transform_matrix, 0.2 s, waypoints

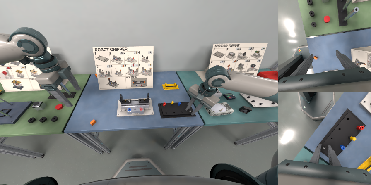R 416 -338 29, 0 0 -100, 87 50 0, 28. L 463 315 158, 0 0 -100, 100 0 0, 99. Base. Camera 133 -5 525, 67 -4 -74, -6 -100 0
right matrix: -0.497 0.868 0.000 0.416 0.868 0.497 -0.001 -0.338 -0.001 0.000 -1.000 0.029; gripper: 0.028
left matrix: 0.005 1.000 -0.002 0.463 1.000 -0.005 0.002 0.315 0.002 -0.002 -1.000 0.158; gripper: 0.099
base: 0.000 0.000 0.000

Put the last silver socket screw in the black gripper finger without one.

right matrix: -0.497 0.868 0.001 0.416 0.868 0.497 -0.001 -0.338 -0.001 0.000 -1.000 0.029; gripper: 0.000
left matrix: 0.005 1.000 -0.002 0.463 1.000 -0.005 0.003 0.315 0.003 -0.002 -1.000 0.158
